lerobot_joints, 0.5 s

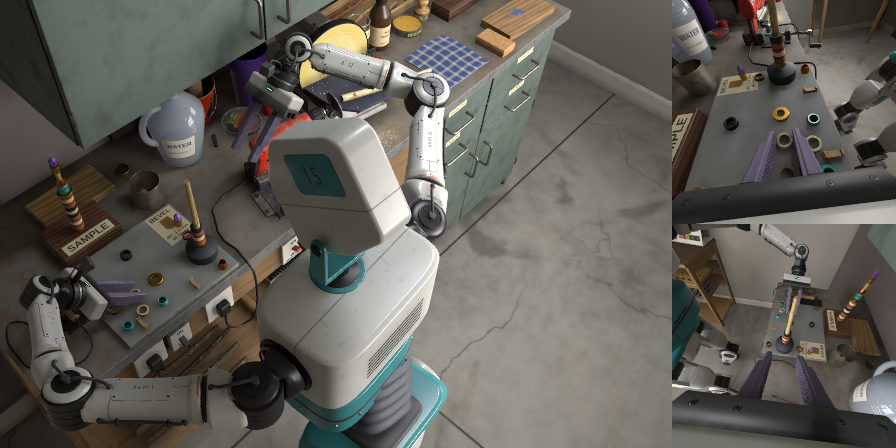R joints 117 58 -99 87 -43 79 126, 488 -194 257, 5 66 -74, 100 -8 0, 44. L joints 90 44 -105 71 -38 65 -85, 540 148 30, -7 -70 -71, -100 9 0, 31. Torso joints 349. Base. Camera -377 598 1436, 38 -50 -78, -78 -63 2
{"right_j1.pos": 116.6, "right_j2.pos": 58.0, "right_j3.pos": -99.2, "right_j4.pos": 87.4, "right_j5.pos": -42.5, "right_j6.pos": 79.2, "right_j7.pos": 125.5, "right_grip.pos": 34, "left_j1.pos": 89.8, "left_j2.pos": 43.6, "left_j3.pos": -105.4, "left_j4.pos": 70.6, "left_j5.pos": -38.2, "left_j6.pos": 65.0, "left_j7.pos": -85.5, "left_grip.pos": 24, "t1.pos": 349.4, "forward.pos": 0.0, "left.pos": 0.0, "turn_left.pos": 0.0}

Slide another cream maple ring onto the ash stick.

{"right_j1.pos": 116.6, "right_j2.pos": 58.0, "right_j3.pos": -99.2, "right_j4.pos": 87.4, "right_j5.pos": -42.5, "right_j6.pos": 79.2, "right_j7.pos": 125.5, "right_grip.pos": 34, "left_j1.pos": 91.8, "left_j2.pos": 43.9, "left_j3.pos": -104.9, "left_j4.pos": 71.7, "left_j5.pos": -38.5, "left_j6.pos": 66.0, "left_j7.pos": -83.4, "left_grip.pos": 0, "t1.pos": 349.4, "forward.pos": 0.0, "left.pos": 0.0, "turn_left.pos": 0.0}
